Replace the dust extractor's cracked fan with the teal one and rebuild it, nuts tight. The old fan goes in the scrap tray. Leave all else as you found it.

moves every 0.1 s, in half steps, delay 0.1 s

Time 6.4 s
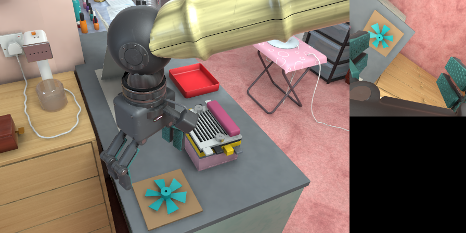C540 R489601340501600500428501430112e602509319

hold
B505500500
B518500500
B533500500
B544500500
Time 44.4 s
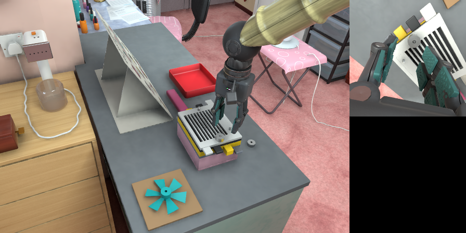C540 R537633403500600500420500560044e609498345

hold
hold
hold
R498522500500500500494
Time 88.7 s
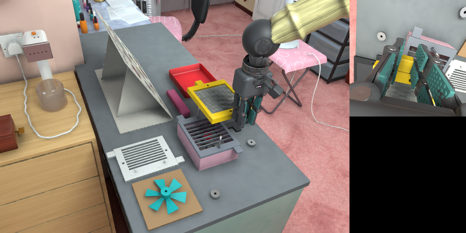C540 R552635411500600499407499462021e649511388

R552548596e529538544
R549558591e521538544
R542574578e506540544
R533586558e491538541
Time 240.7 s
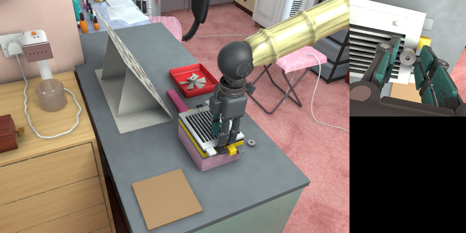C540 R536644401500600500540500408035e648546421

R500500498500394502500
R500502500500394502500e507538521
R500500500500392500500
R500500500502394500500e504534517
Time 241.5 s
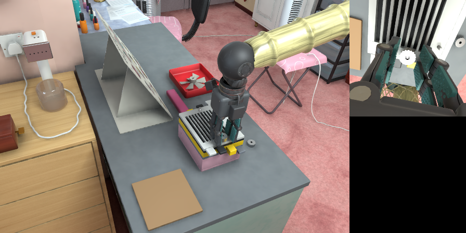C540 R536644401500600500591500542035e651562430

R500500500500398500500
R500500500500410500500e502526510
R500500498500448500500
R500500498500484500465
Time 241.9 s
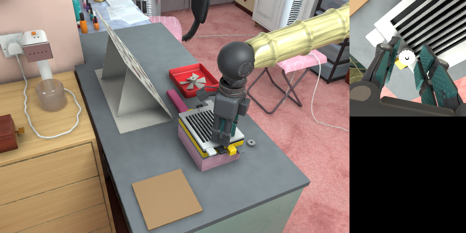C540 R536644402500600500543500590035e651567432

hold
hold
R500500500
hold
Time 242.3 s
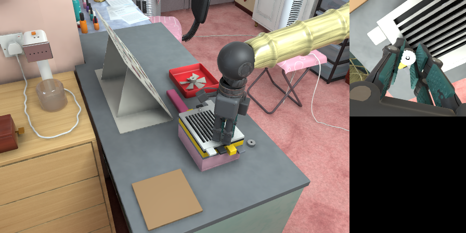C540 R536644401500600500541500591020e651568432

hold
R500500500500544500500
R500500500500586500500e498480492
R500500500500602500500
R500500500500604500500e497474488
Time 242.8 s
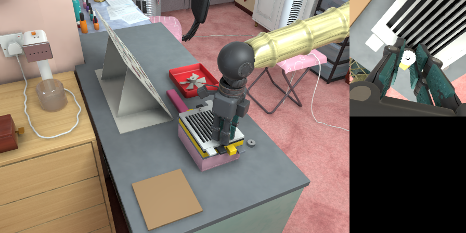C540 R536644401500600500567500574020e651566431

R500500500500602500500
R500500500500604500500e497472486
R500500500500604500500
R500500500498604500500e496468484
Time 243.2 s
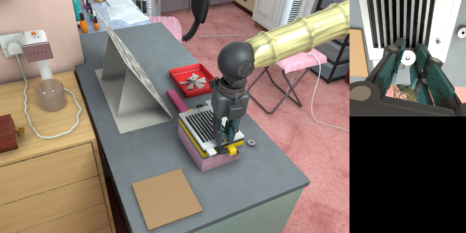C540 R536644401500600500600500506020e650560429

R500500500498608500500e496468484
R500500500500608500500
R500500500500608498500e493464479
R500500498500608498500
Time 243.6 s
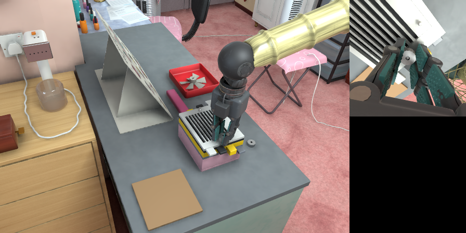C540 R536644401500600500574500432020e649552425

R500500498500606498500e490462476
R500500498500606498500
R500500498500608498500e485456471
R500500498500610498500
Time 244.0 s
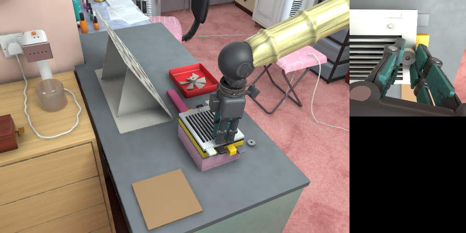C540 R536644401500600500502500400020e647543419

R500500498498610500500e483454465
R500500498498612500500e482454461
R500500498498614499500e477450456
R500500498500614498500e472446451
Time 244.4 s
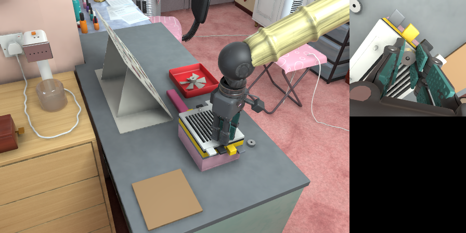C540 R536644401499600500428500431020e644533411

R500500498500616498500
R500500498500618500500e464442437
R500500498500618500500
R500500498500618498500e454446427
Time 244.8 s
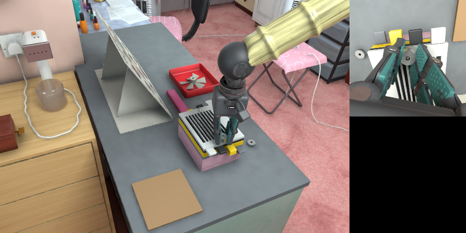C540 R536644401500600500401500511020e638521399

R498500499500618498500
R498500499500608498515e449456426
R498500499500564498500
hold
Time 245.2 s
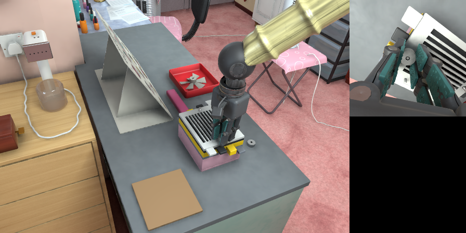C540 R537644401500600500444500583020e628510383

R500498502502502500500
R502498500502488500500
R500498498500446500500e526520539
R500500500500402500500e546542571
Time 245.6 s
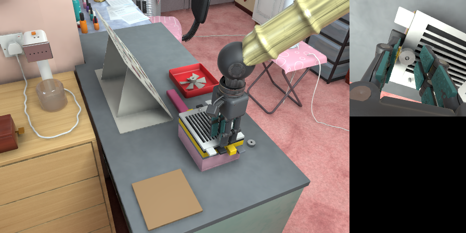C540 R536644401500600500449500586035e627509381

R501502504500384500500e550552580
R502500500500382500500e547556577
R499498496500382500500e542558572
R500500498500382500500e536560565
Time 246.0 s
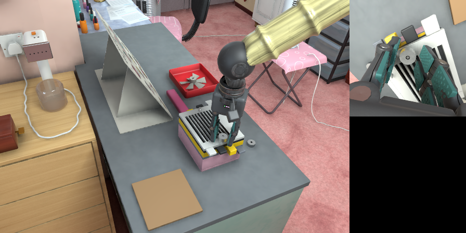C540 R536644401500600500403500523035e637520397

R500502502500384500500e531558558
R500500500500386500500e527558553
R498500499500388502500
R500500498500388502500e521552542
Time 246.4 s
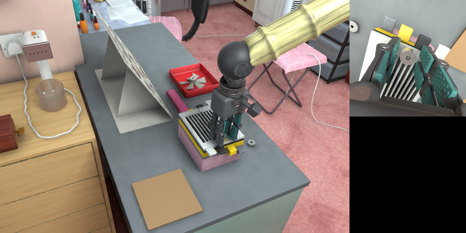C540 R536644401500600500420500440035e643532411

R500500500500390500500e518552541
R500502500502392500500
R500502498502392500500e511544530
R500498498500392500500
